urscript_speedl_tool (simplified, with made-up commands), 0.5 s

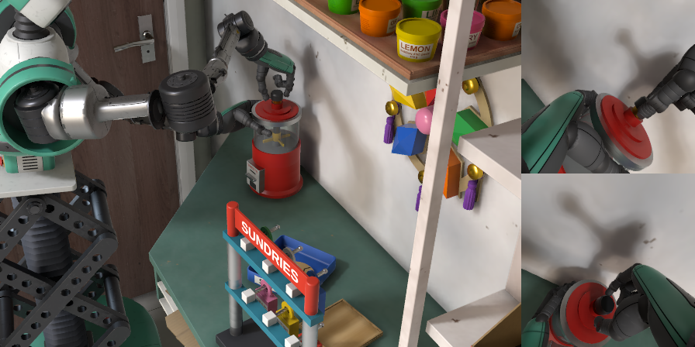R 36 879 1604, 0 100 0, 94 0 34, 22, tips 15 21 125, 15 73 126, 6 43 71, -10 40 62, -21 40 56. L 31 955 1607, 96 15 -25, -25 0 -97, 96, tips 14 15 122, 20 -111 121, 3 -109 125, -13 -108 121, -29 -103 103. Base. Camera 1147, 0 57 82, 100 0 0

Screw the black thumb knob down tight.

right: speedl(in_tool([-0.001, 0.001, -0.001, -0.02, -0.01, -1.86]), a=5)
right: rq_move(195)
right: set_thumb([0.000, 0.000, 0.000])
right: set_index([0.000, 0.000, 0.000])
right: set_middle([0.000, -0.001, 0.002])
right: set_ring([0.000, 0.000, 0.005])
right: set_little([-0.001, 0.000, 0.003])
left: speedl(in_tool([0.000, 0.000, 0.000, 0.00, 0.00, 0.00]), a=5)
left: rq_move(4)
left: set_thumb([-0.002, -0.002, 0.000])
left: set_index([0.000, 0.000, 0.000])
left: set_middle([0.000, 0.000, 0.000])
left: set_ring([0.000, 0.000, 0.000])
left: set_little([0.002, 0.000, -0.001])
set_base([0.000, 0.000, 0.000])
